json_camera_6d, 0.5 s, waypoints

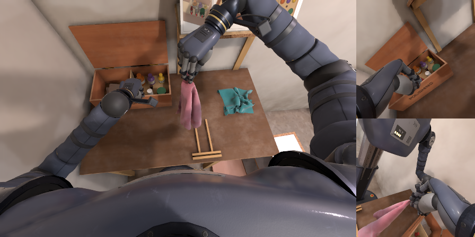R 34 -123 438, -23 57 79, -70 47 -54, 0, tips 15 37 125, 24 49 125, 7 49 126, -10 43 56, -22 42 51. L -160 -99 628, 0 22 98, -2 98 -21, 0, tips 14 -40 123, 24 -48 125, 6 -49 124, -10 -41 61, -22 -40 55. Base. Head -6 66. Camera 783, 0 -41 -91
{"right": {"position": [0.034, -0.123, 0.438], "rotation": [0.678, 0.676, -0.288, -0.699, 0.470, -0.539], "gripper": 0.000, "thumb": [0.015, 0.037, 0.125], "index": [0.024, 0.049, 0.125], "middle": [0.007, 0.049, 0.126], "ring": [-0.010, 0.043, 0.056], "little": [-0.022, 0.042, 0.051]}, "left": {"position": [-0.160, -0.099, 0.628], "rotation": [1.000, 0.015, -0.006, -0.016, 0.977, -0.215], "gripper": 0.000, "thumb": [0.014, -0.040, 0.123], "index": [0.024, -0.048, 0.125], "middle": [0.006, -0.049, 0.124], "ring": [-0.010, -0.041, 0.061], "little": [-0.022, -0.040, 0.055]}, "base": [0.000, 0.000, 0.000], "head": [-0.100, 1.149]}

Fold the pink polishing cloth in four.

{"right": {"position": [0.032, -0.112, 0.434], "rotation": [0.740, 0.618, -0.265, -0.643, 0.534, -0.549], "gripper": 0.000, "thumb": [0.016, 0.050, 0.121], "index": [0.022, 0.045, 0.124], "middle": [0.006, 0.043, 0.123], "ring": [-0.010, 0.043, 0.056], "little": [-0.021, 0.041, 0.051]}, "left": {"position": [-0.162, -0.097, 0.637], "rotation": [1.000, 0.014, -0.008, -0.015, 0.977, -0.213], "gripper": 0.000, "thumb": [0.015, -0.044, 0.122], "index": [0.024, -0.050, 0.125], "middle": [0.006, -0.049, 0.124], "ring": [-0.010, -0.041, 0.061], "little": [-0.021, -0.040, 0.055]}, "base": [0.000, 0.000, 0.001], "head": [-0.100, 1.149]}
